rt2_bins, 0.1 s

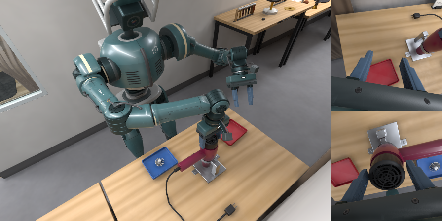R 494 54 197, 0 0 -100, -5 -100 0, 72. L 455 279 235, 60 -30 -75, -45 -89 0, 52. Base. Camera 765 -289 812, -60 35 -72, 56 82 -7

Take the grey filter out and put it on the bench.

0 128 128 128 129 130 86 89 128 128 128 128 128 128 135 128 128 128
